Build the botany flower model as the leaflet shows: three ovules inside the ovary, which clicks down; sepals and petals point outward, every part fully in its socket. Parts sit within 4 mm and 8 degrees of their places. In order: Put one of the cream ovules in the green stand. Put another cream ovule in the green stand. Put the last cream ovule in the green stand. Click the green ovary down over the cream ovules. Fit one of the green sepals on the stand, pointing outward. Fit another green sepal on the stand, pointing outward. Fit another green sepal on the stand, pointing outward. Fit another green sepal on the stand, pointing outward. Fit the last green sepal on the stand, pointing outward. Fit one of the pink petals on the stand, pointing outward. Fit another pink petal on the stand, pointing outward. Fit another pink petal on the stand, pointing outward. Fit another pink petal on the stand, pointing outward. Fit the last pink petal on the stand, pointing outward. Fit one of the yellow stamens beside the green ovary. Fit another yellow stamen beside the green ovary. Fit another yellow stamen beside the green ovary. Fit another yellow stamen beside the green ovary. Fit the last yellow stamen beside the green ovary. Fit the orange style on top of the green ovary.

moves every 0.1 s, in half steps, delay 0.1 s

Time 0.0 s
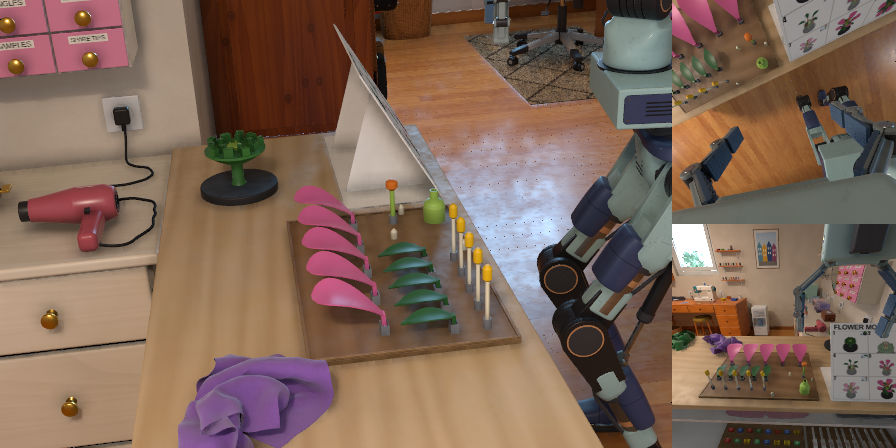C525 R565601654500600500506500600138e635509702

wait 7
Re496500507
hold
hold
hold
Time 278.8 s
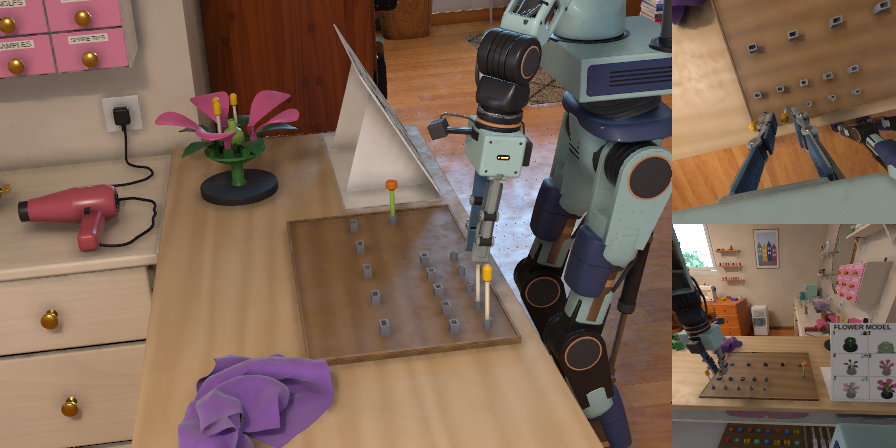C525 R544656560484599499490500599028e603532611

R502508501
hold
hold
R500500500500500500479
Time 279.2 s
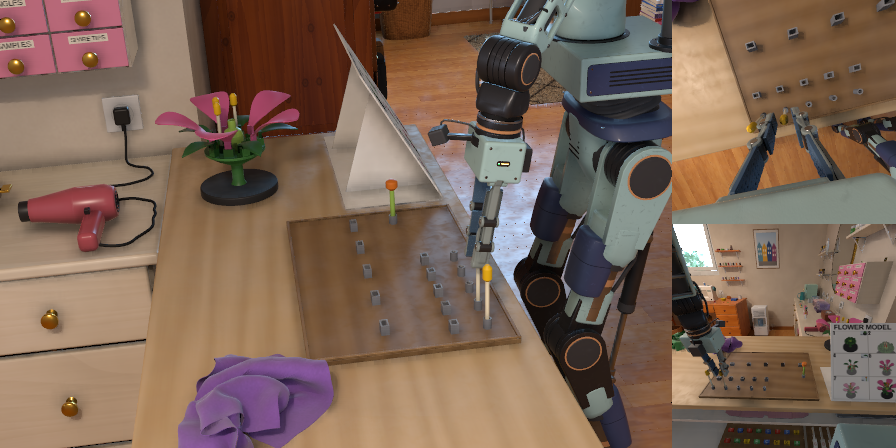C525 R544657560484599498490500599028e603534611

hold
hold
hold
hold
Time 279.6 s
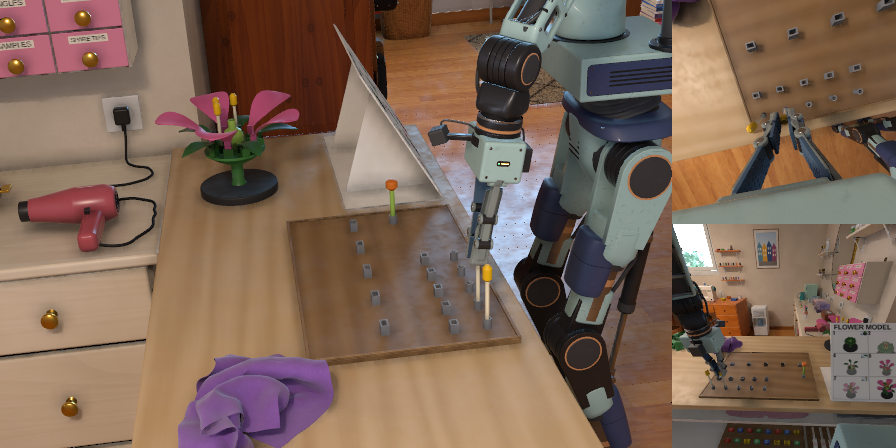C525 R544657560484599498490500599013e603534611

hold
hold
hold
R500476500
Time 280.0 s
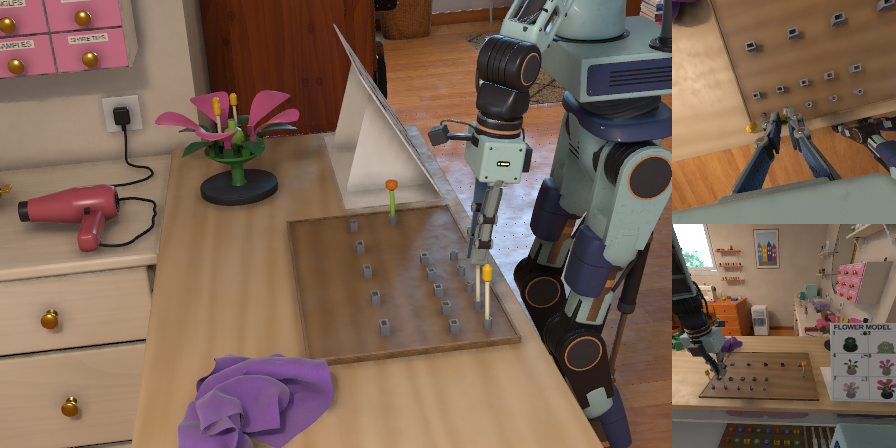C525 R544657560484599498490500599012e603534611

R495454502
R468436514
R435436528
R407446542
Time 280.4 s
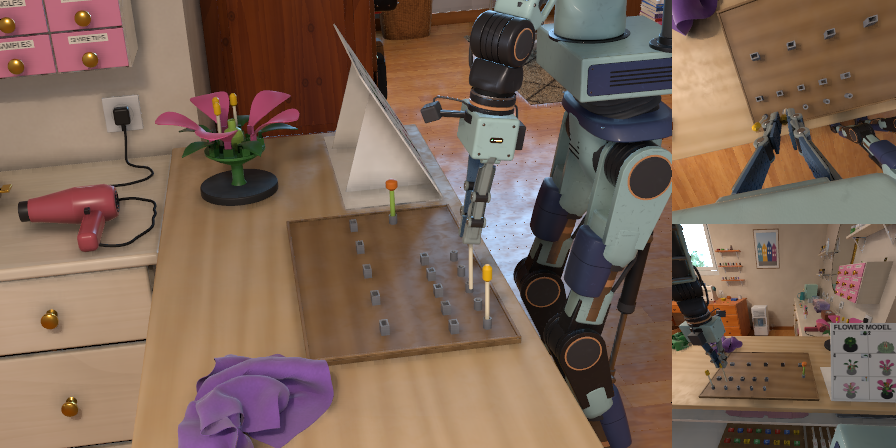C525 R539647562484599498489500599012e603529613

R394462552e444490519
R391474559
R394480562
R397480570
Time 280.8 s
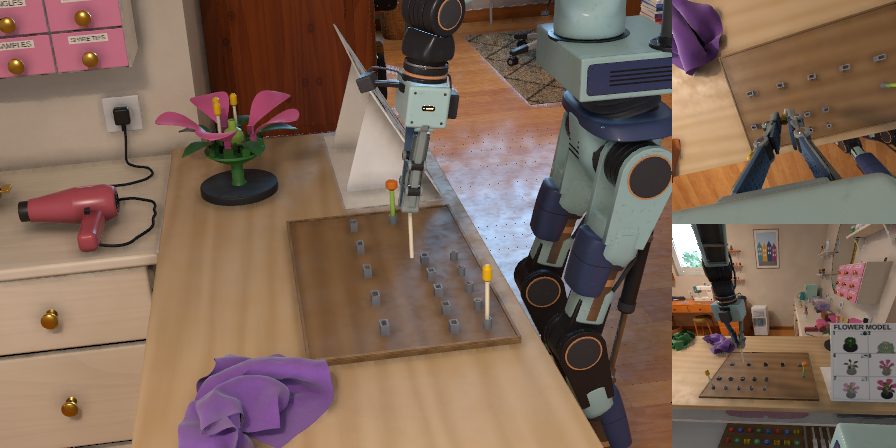C525 R517639573485599498490500599012e591525619

R399480576
R404480578
R409480582
R413480588
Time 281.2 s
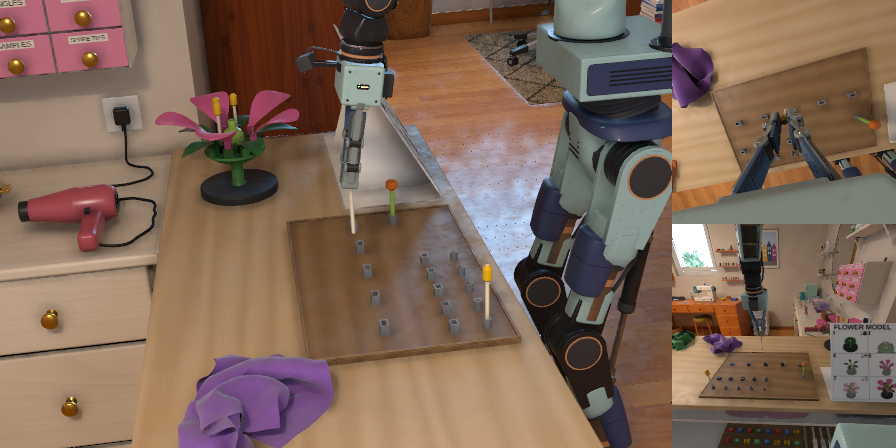C525 R496635590485599498490500599012e577524626

R415478594
R422480597e455498537
R428480599
R432480604
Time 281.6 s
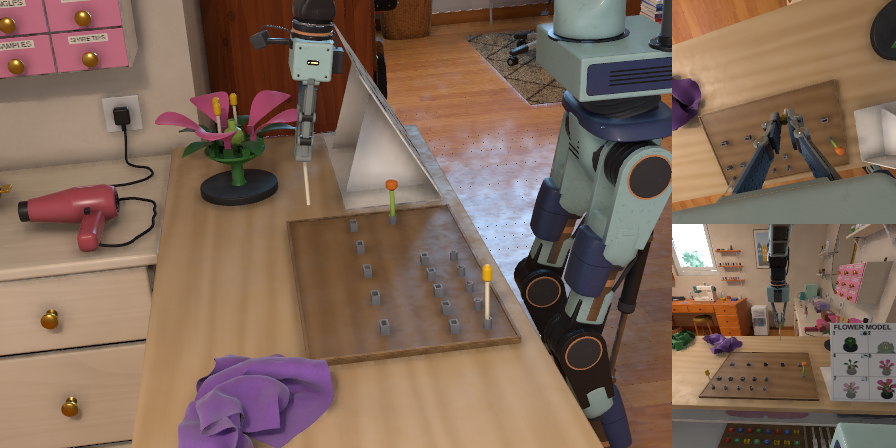C525 R478631611485599498489500599012e566524635

R435480607
R440480611
R446482612
R452482614
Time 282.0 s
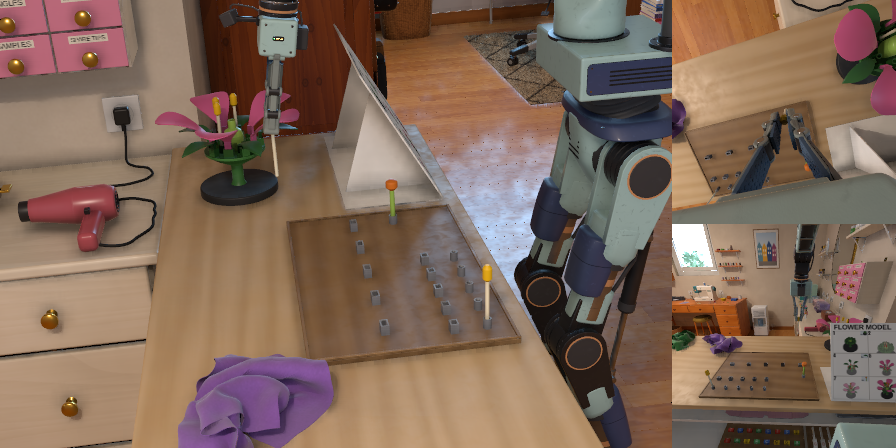C525 R464626634485599498489500599012e556523646

R455482616
R460480620502502501500
R465482620e474504550
R469484620e476506550
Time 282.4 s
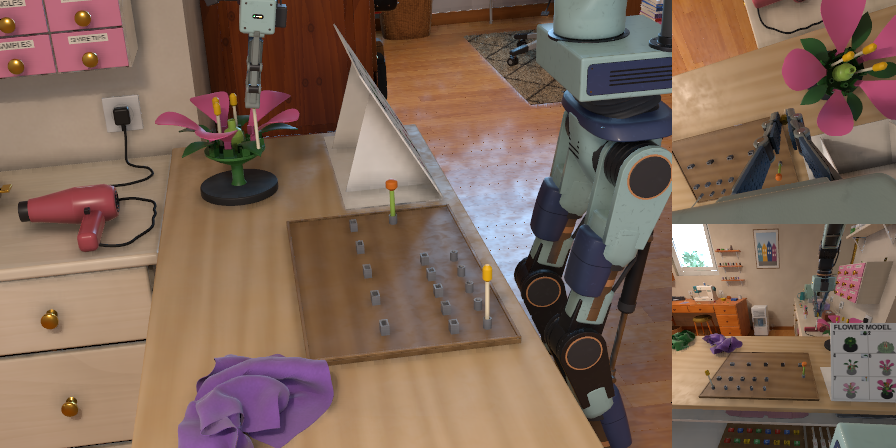C525 R456622660485599499490500600012e549522658

R470488622e473508556
R476494614e475508557
R483506604e477512551
R488522582e479516539
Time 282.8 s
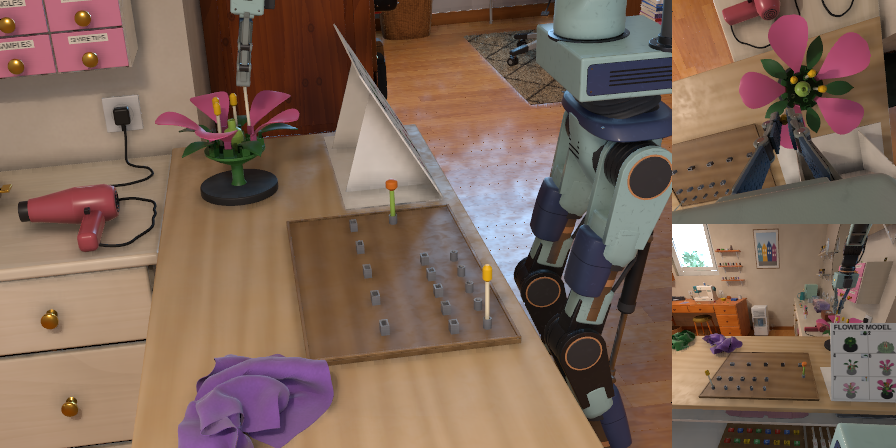C525 R450620685485599499490500600012e544524670

R491532560
R494536533
R499532513
R499522502
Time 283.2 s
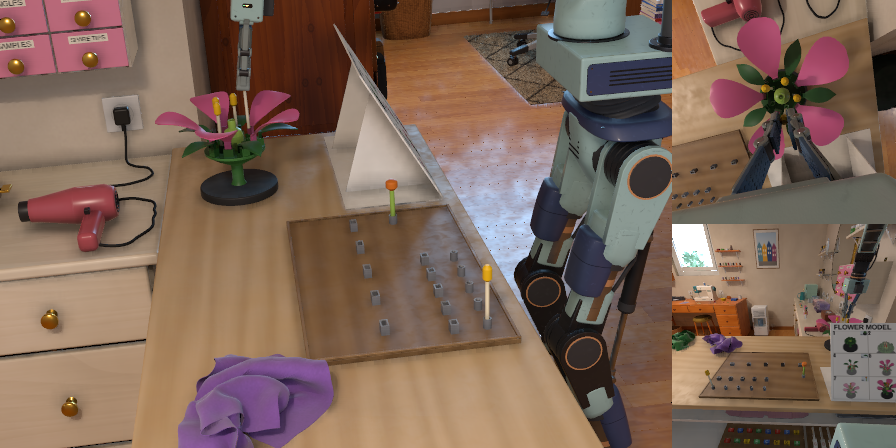C525 R448627696485599499490500600012e539528677

R500514500
R500510500
R501508498
hold
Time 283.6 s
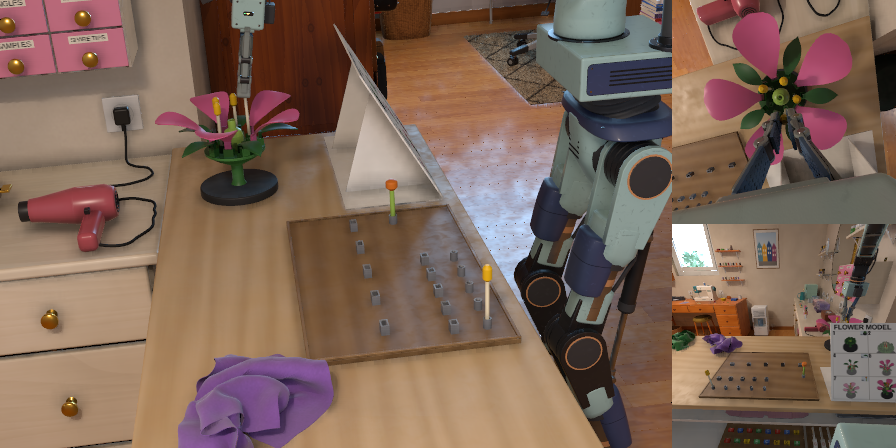C525 R448630697485599499490500600012e539529677

R500502500
R500502500
hold
R500500500
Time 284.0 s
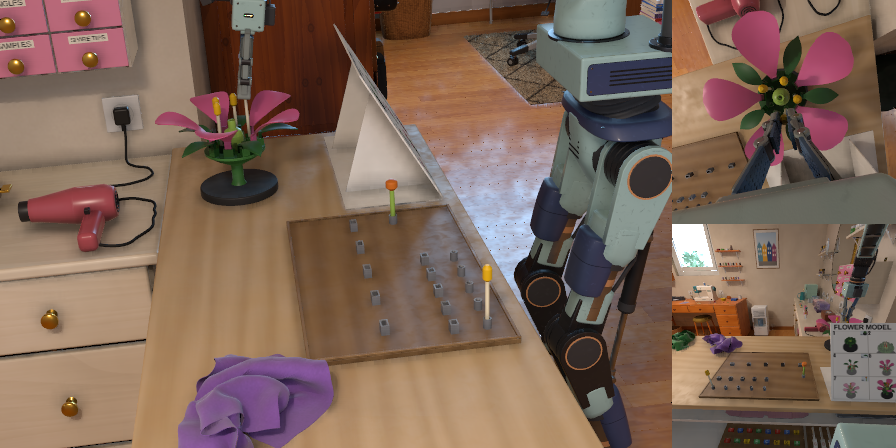C525 R448631696485599499490500600012e538529677

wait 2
R497502501
R497504501
R498508499
R500510500
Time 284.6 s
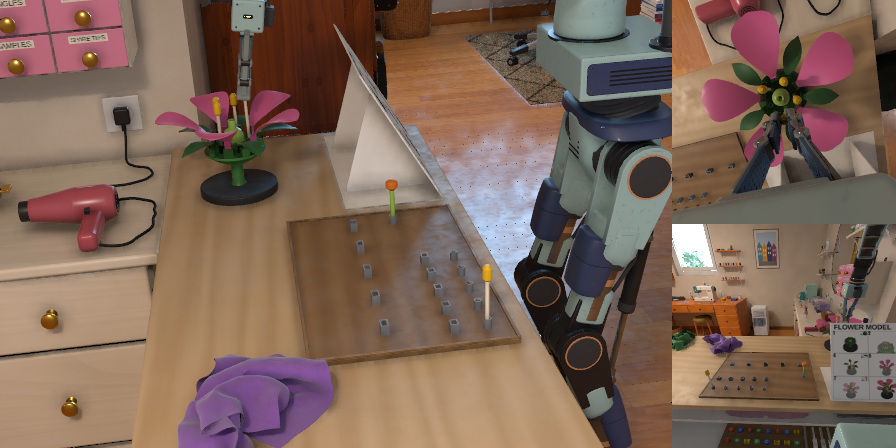C525 R448632696485599499490500600012e538530677

R500512500
R500512500
R500512500
R500512500
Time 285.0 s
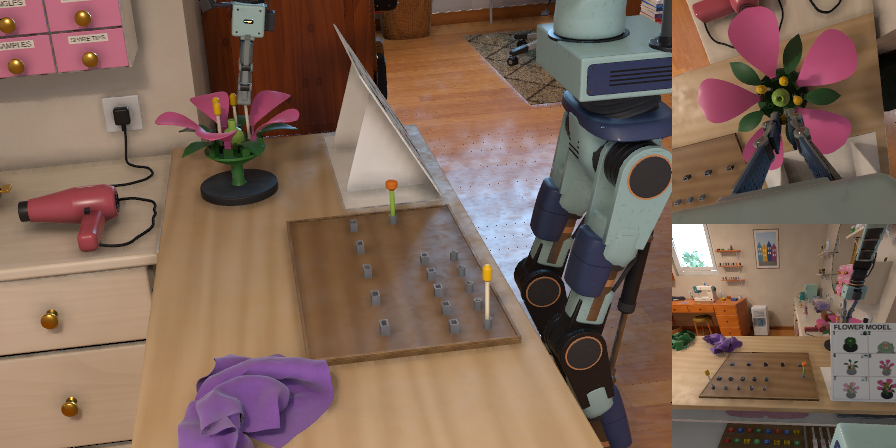C525 R448634696485599499490500600012e538531677

R500512500
R500510500
R500506500
hold
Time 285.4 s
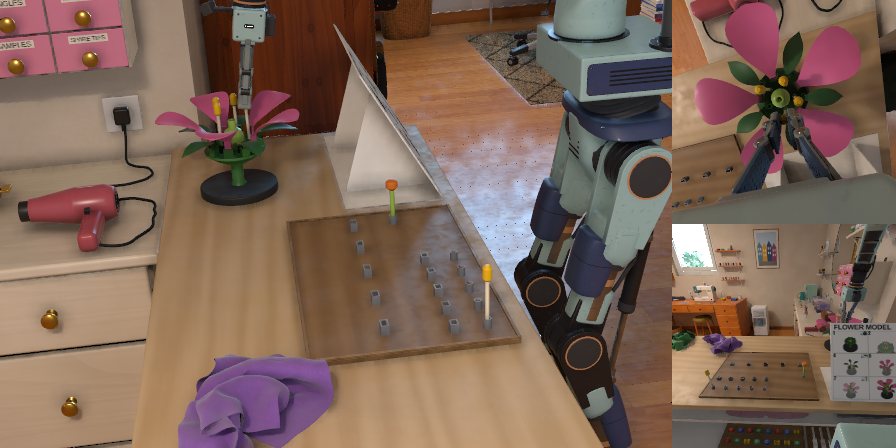C525 R448636696485599499490500600012e537532677

hold
R500500500
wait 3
R500500500500500500510
R500500500500500500508
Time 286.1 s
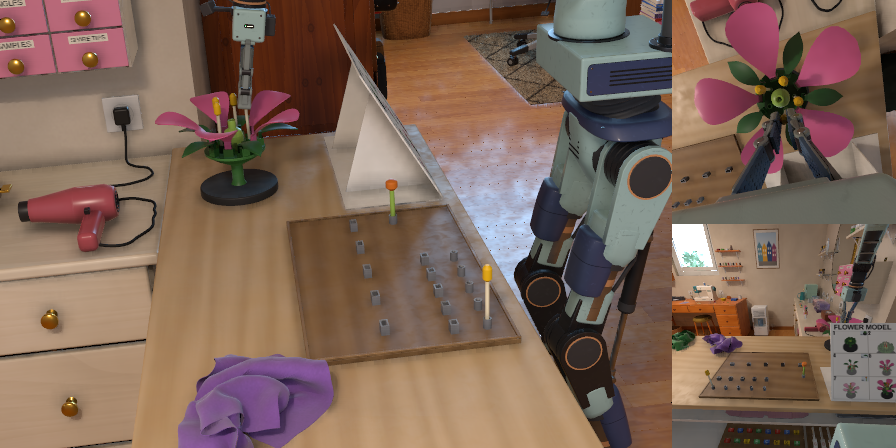C525 R448636696485599499490500600014e537531677

hold
hold
R500492500
R500474500
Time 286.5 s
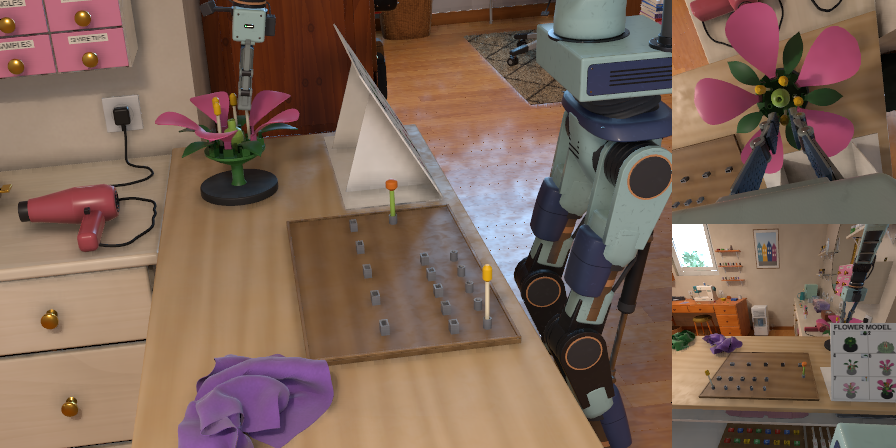C525 R448635696485599499490500600021e537531677

R506452492
R521438468
R539442441500500500507
R556470413
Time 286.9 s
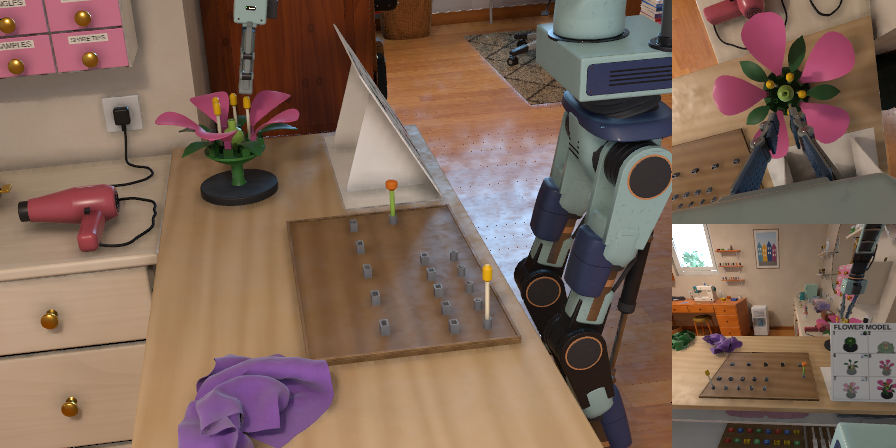C525 R451625692484599499490500600021e541526676

R564496399
R569510393
R570514395
R571516394e550478446
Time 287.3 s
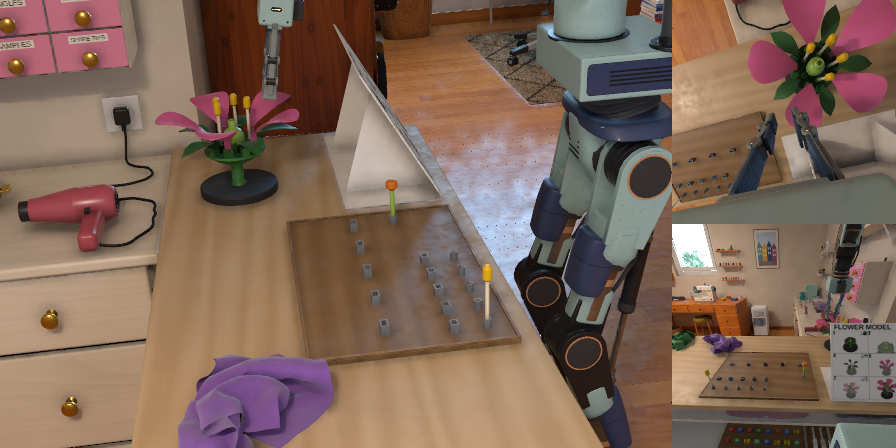C525 R467625667484599499490500600028e555514662

R569516393e548484447
R568516395e546486450
R568514396e546488455
R568516395e545494457
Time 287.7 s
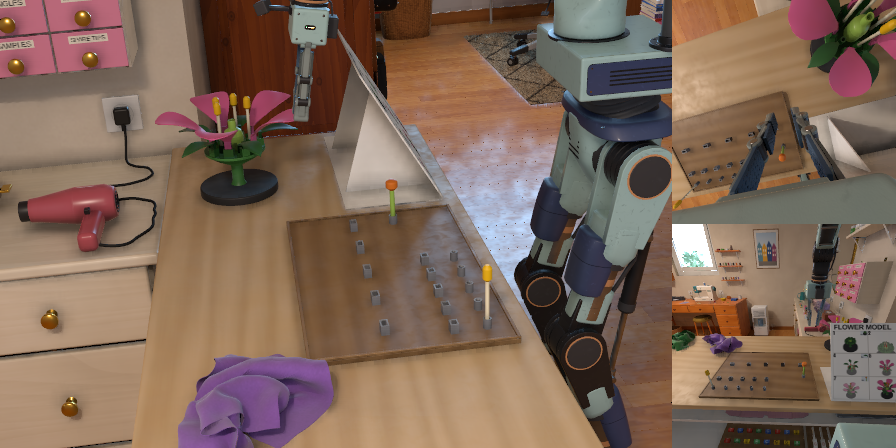C525 R480628647484599499490499600028e564511653

R571516394e546498455
R570514395e546500455
R568514395e544504456
R569516393e544508456
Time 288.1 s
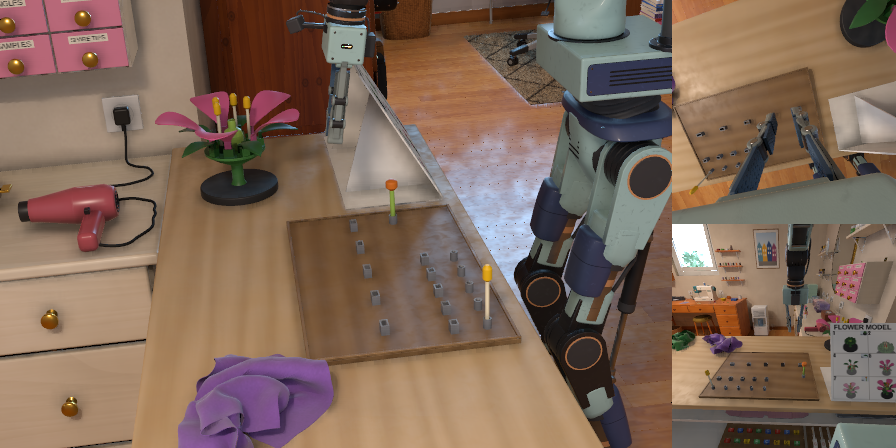C525 R495631624484599499490499600028e574510644

R569516393498498499500e544512456
R571516394
R570516395
R568514395
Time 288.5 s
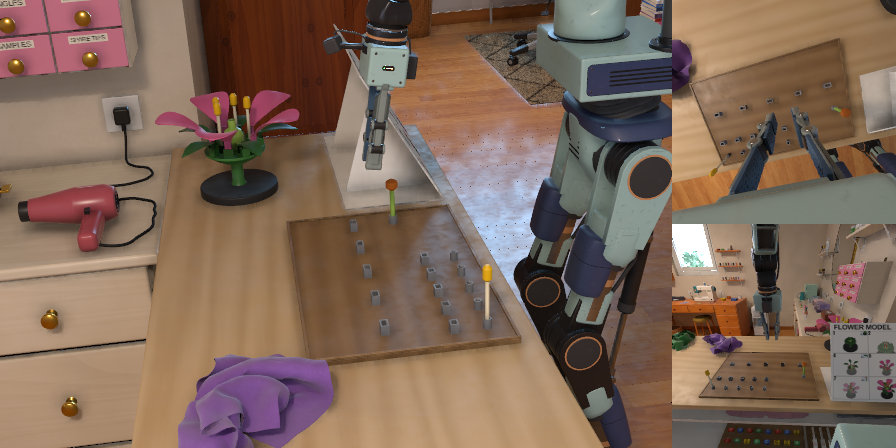C525 R510634601484599499490500599028e584512634

R568516395
R571516394
R571516394
R568514396
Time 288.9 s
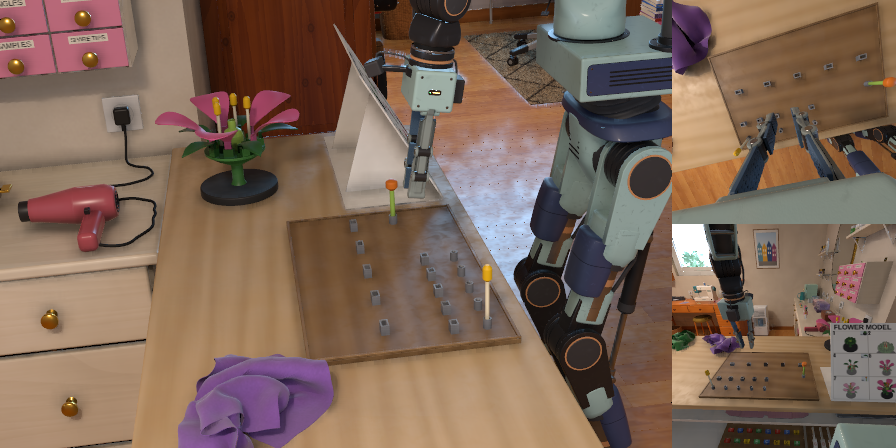C525 R525638578484599499490499599028e593518624

R566516396e539544456
R563518403
R557520416
R545522432
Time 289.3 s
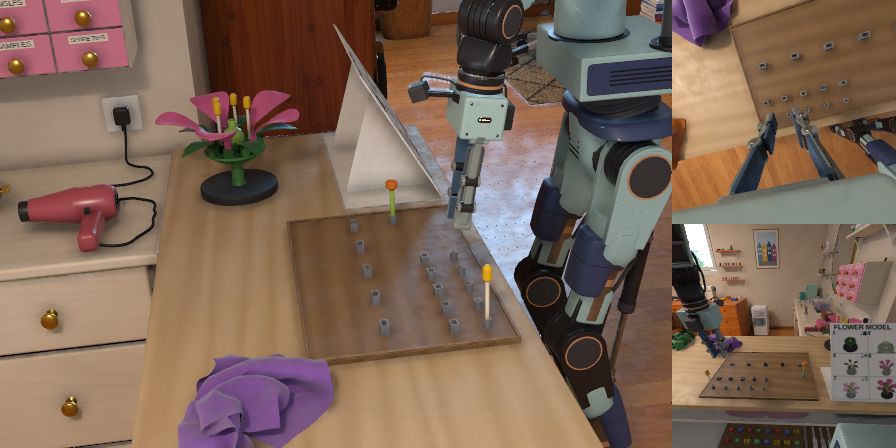C525 R539641556484599499490499599028e601527615

R534526447
R522528466
R510524483
R502516495
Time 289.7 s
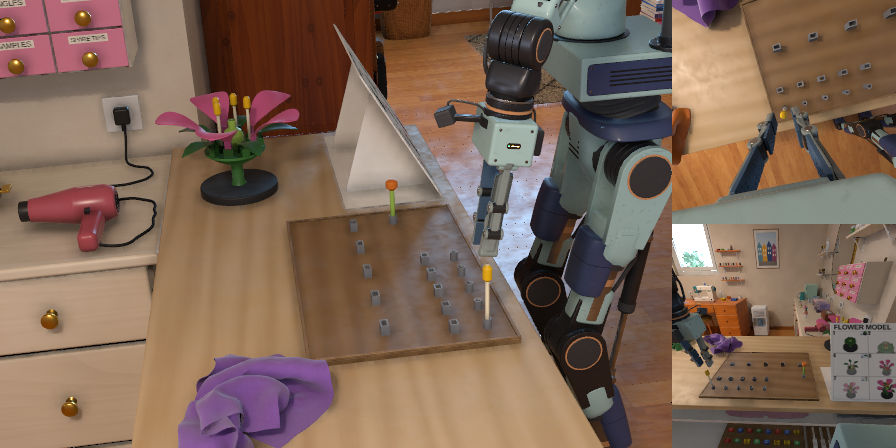C525 R545647546484599499490499599028e604536609

R501508498
R500504500
hold
hold
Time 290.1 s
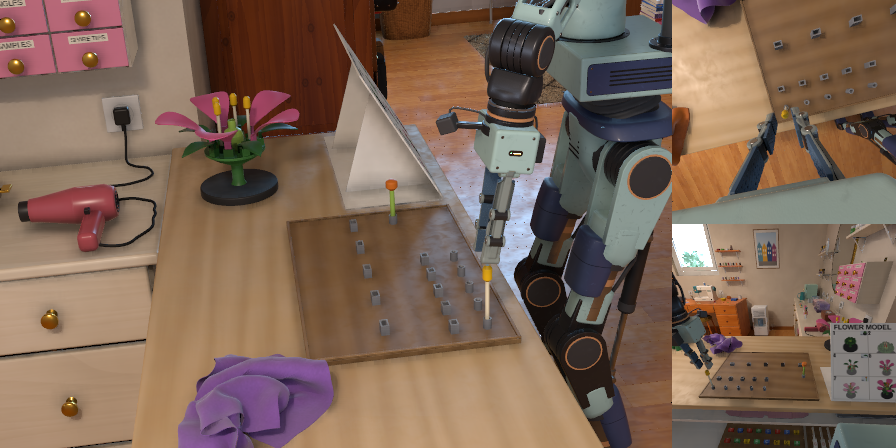C525 R545649546484599498490500599028e603537609

hold
R500520500
R500540500
R500546500
R500534500
